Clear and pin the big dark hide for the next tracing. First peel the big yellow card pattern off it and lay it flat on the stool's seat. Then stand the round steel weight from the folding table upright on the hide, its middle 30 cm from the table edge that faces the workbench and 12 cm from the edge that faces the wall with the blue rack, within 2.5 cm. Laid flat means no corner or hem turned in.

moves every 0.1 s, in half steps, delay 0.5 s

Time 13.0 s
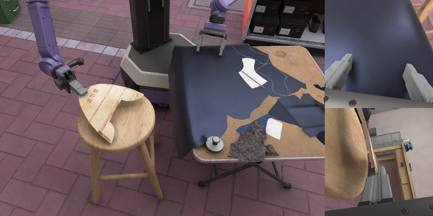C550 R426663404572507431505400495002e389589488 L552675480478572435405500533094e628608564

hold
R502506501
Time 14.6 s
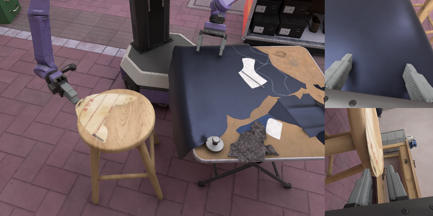C550 R414676413571510430507400493029e392594480 L552675480478572435405500533094e628608564

R585502451520500522500
R571522462515500514500
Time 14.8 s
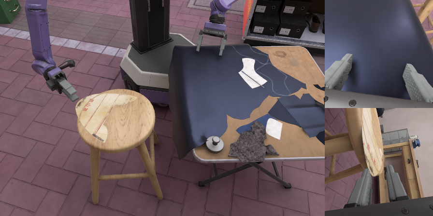C550 R413674414571514431510401490029e391590483 L552675480478572435405500533094e628608564

R545536476511500509500
R522542488
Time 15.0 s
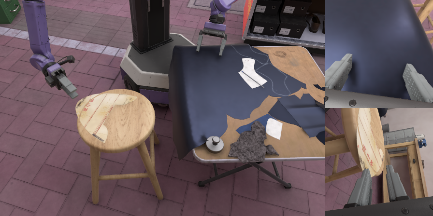C550 R415670413570523432516403484029e389583488 L552675480478572435405500533094e628608564

R516534489
R528520482
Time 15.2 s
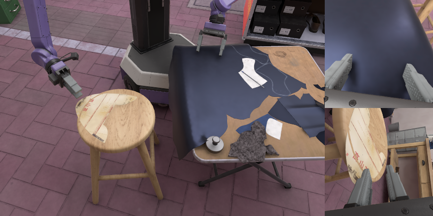C550 R422667409567534434524406476029e389578490 L552675480478572435405500533094e628608564

R536508476
R540508473
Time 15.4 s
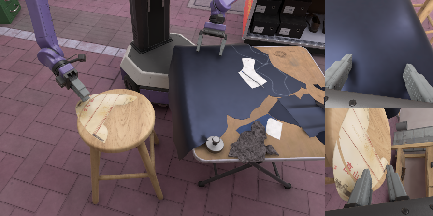C550 R429669405565541436529409471029e390577487 L552675480478572435405500533094e628608564

R529508480
R517508487
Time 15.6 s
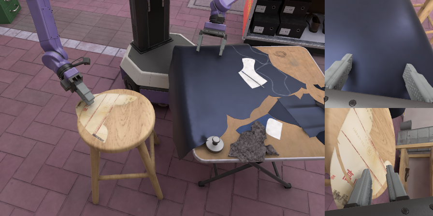C550 R432673404564544437531410469029e390579485 L552675480478572435405500533094e628608564

hold
hold
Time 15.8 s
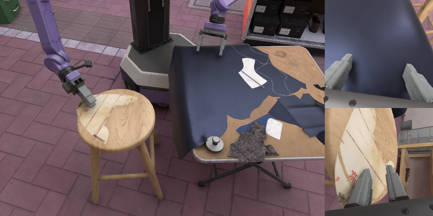C550 R434674403564543437531410469028e391580483 L552675480478572434405500533094e628608564

hold
R501482498
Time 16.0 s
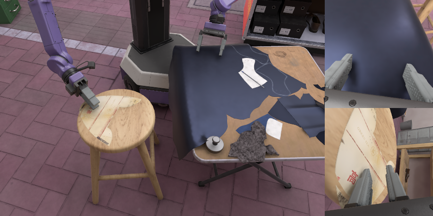C550 R437674400564543437531410470028e391581481 L552675480478572434405500533094e628608564

R504456498502500501503
R519428493503504495500
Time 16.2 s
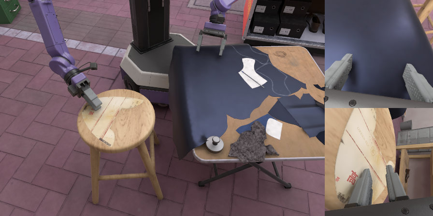C550 R439674399564543437531410469028e392582481 L552675480477572434405500533094e628608564

R536418487508508486506
R560436479512514477500
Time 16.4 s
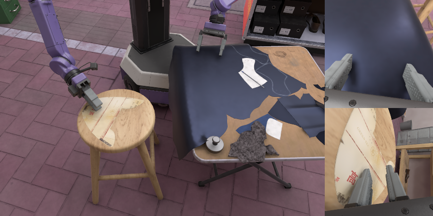C550 R439674399564543437531410469028e392582480 L552675480477572434405500533094e628608564

R576462472515518472504
R586482469517520468500
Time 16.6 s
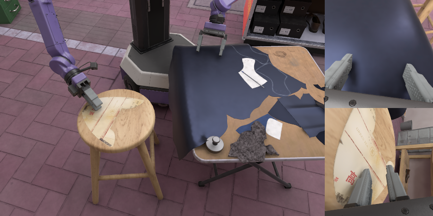C550 R439673399564544437531410469029e392582481 L552675480478572435405500533094e628608564

R587488470520522468505
R586490469520522468500
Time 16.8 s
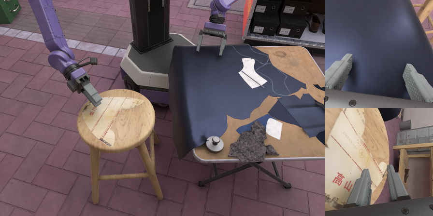C550 R441665398564543437529410468036e391579484 L552675480478572435405500533094e628608564

R585490470521522471505e510546473 Le498506496
R585492470521524471500
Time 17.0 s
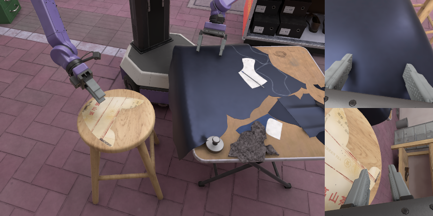C550 R447660396564541435520409463040e390576486 L552675480478572435405500533094e628608564

R585492470524524473504
R583496469526526474500
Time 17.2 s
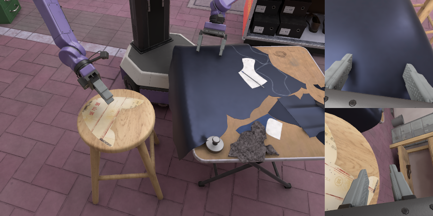C550 R455658393564538433508410456045e390579484 L552675480478572435405500533094e628608564

R583500469526526476504
R581504473529526480500
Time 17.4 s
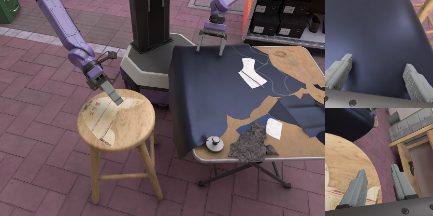C550 R463657391563536431496413450050e391583482 L552675480478572435405500533094e628608564

R578504473531526481504
R576504472531526481500
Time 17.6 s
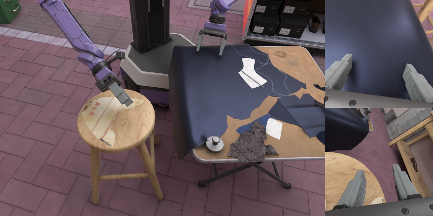C550 R471656388561535429484418446054e392587479 L552675480478572435405500533094e628608564

R578506473532526482505
R578506473532526482500
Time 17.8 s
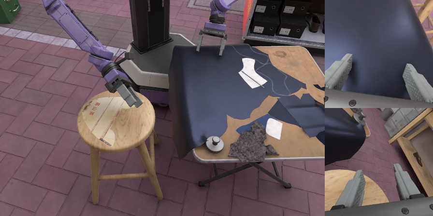C550 R479655385559536427473424441058e395588474 L552675480478572435405500533094e628608564

R578504473532526482504
R577504475529526483500
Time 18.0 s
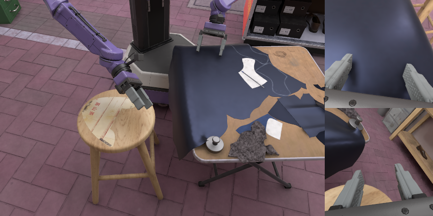C550 R486655383555539426463432437062e399589467 L552675480478572435405500533094e628608564

R580504474529526483504
R579506476531526484500
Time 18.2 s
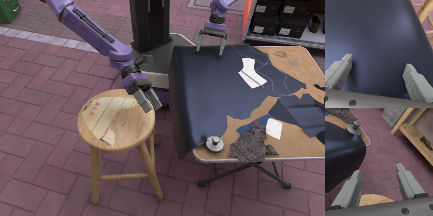C550 R493656380552543426454440434067e403590462 L552675480478572435405500533094e628608564

R580504474532524482505
R579504476532524482500
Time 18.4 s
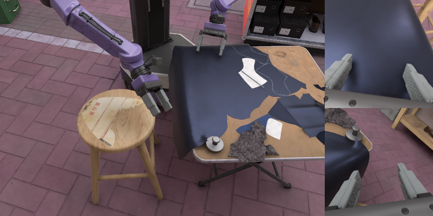C550 R501656378548548426445450432071e408591456 L552675480478572435405500533094e628608564

R579502476529524483503
R576502477528524485500e576506472
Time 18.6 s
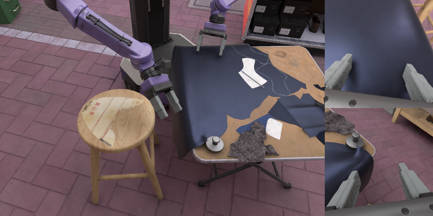C550 R508656375545552427437460433075e415591451 L552675480478572435405500533094e628608564

R569504480526522485500
R556504483522518488500
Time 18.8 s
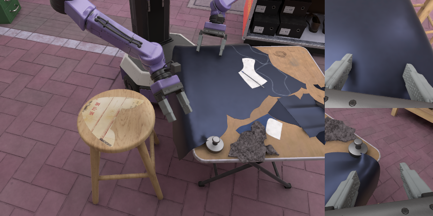C550 R515657373542557429430470435080e422591446 L552675480478572435405500533094e628608564

R541502488515514491500
R521502492
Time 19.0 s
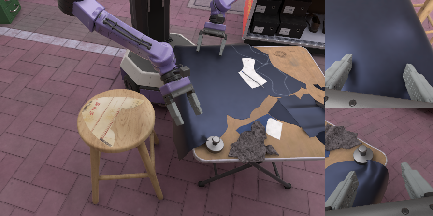C550 R522657371540562432424481438083e429591442 L552675480478572435405500533094e628608564

R509502496504502498503
hold
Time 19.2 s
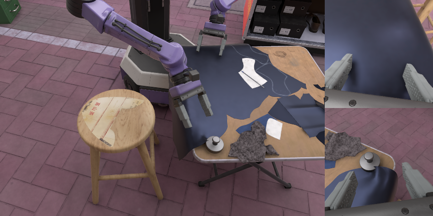C550 R529657369538566435418490443083e437591439 L552675480478572435405500533094e628608564

R501502498500500500500
hold
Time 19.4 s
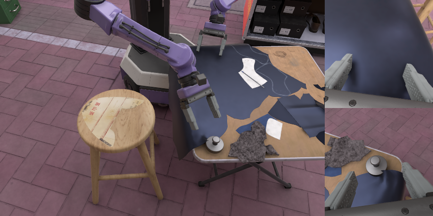C550 R534657367537568437415497447083e443592438 L552675480478572435405500533094e628608564

R500502500
hold
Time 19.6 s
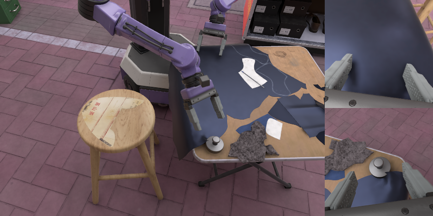C550 R536657367536569438414500449083e446592437 L552675480478572435405500533094e628608564

hold
hold
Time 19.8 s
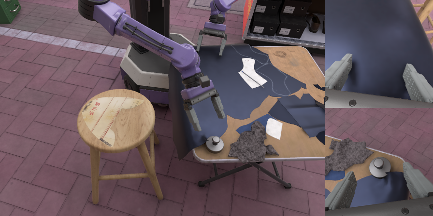C550 R536657367537569438414500449086e446592437 L552675480478572435405500533094e628608564

R506516490 L502520501
R514534478 L502524501
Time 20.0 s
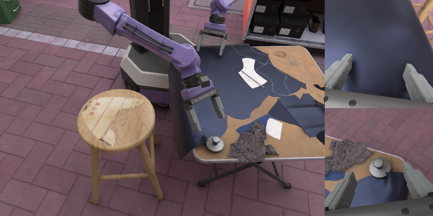C550 R536657367537569438414500449086e446592437 L552675480478572435405500533094e628608564

R520554468
R523564460
R522562462
R521554466
